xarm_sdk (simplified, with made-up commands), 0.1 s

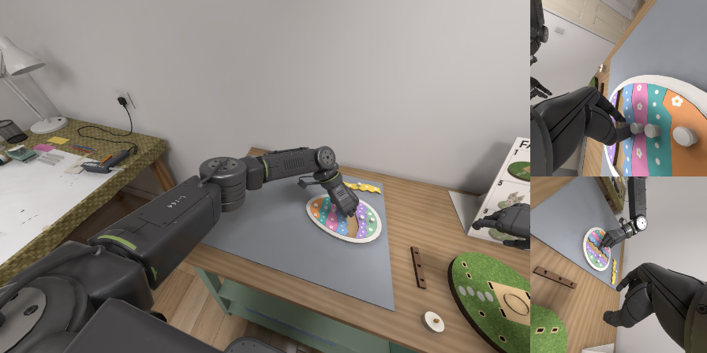R 483 -347 187, 42 -13 -90, 39 92 5, 25, tips 13 13 104, 13 65 105, 5 37 62, -8 34 55, -18 33 50. L 557 -85 34, 25 -34 -91, 75 66 -4, 5, tips 12 -24 105, 14 -45 106, 5 -37 60, -8 -34 54, -18 -33 49. Base. Camera 130 25 563, 67 24 -71, 34 -94 0
right.set_servo_cartesian([483.0, -347.3, 187.5, 177.0, 25.8, 155.5])
right.set_gripper_position(261)
right.move_thumb(12.5, 13.3, 104.4)
right.move_index(13.1, 64.8, 105.0)
right.move_middle(5.4, 36.6, 62.2)
right.move_ring(-8.2, 33.7, 55.0)
right.move_little(-18.1, 32.9, 49.8)
left.set_servo_cartesian([557.0, -85.2, 33.6, -177.8, 24.7, 132.3])
left.set_gripper_position(51)
left.move_thumb(12.4, -23.6, 104.9)
left.move_index(13.6, -45.3, 106.1)
left.move_middle(5.5, -36.8, 60.2)
left.move_ring(-8.2, -33.5, 53.6)
left.move_little(-18.0, -32.9, 48.7)
base.move(0.0, 0.0, 0.0)

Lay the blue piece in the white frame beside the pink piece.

right.set_servo_cartesian([514.0, -319.4, 169.5, 177.0, 25.7, 156.5])
right.set_gripper_position(260)
right.move_thumb(12.7, 12.9, 104.0)
right.move_middle(5.4, 36.6, 62.3)
right.move_little(-18.0, 33.0, 49.9)
left.set_servo_cartesian([557.8, -84.3, 32.7, -177.7, 24.7, 132.3])
left.set_gripper_position(45)
left.move_thumb(12.5, -22.9, 104.8)
left.move_index(13.7, -46.3, 106.1)
left.move_middle(5.5, -36.8, 60.1)
left.move_ring(-8.3, -33.6, 53.9)
left.move_little(-17.9, -33.0, 49.1)
base.move(-0.2, -0.2, 0.0)
